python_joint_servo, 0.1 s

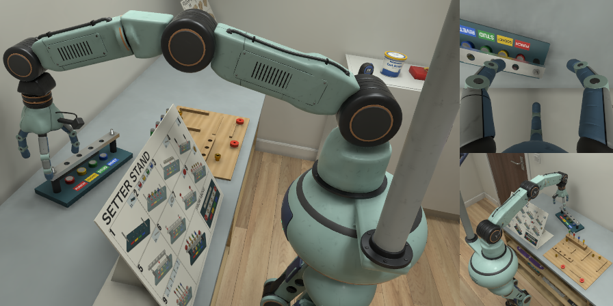R joints -5 65 41 -1 70 -55, 691 58 126, 0 -1 -100, 51 86 0, 112, tips 0 -64 150, 55 32 150, -55 32 150. Torso joints 317. Base. Camera 172 728 688, 10 -83 -56, -98 -18 10
arm.servo_j([-0.085, 1.135, 0.711, -0.014, 1.215, -0.952])
arm.gripper.move(0.112)
arm.move_thumb(0.000, -0.064, 0.150)
arm.move_index(0.055, 0.032, 0.150)
arm.move_middle(-0.055, 0.032, 0.150)
torso.move(0.317)
base.move(0.000, 0.000, 0.000)

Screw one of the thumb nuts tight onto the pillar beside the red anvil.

arm.gripper.move(0.142)
arm.move_thumb(0.000, -0.082, 0.146)
arm.move_index(0.071, 0.041, 0.147)
arm.move_middle(-0.071, 0.041, 0.147)
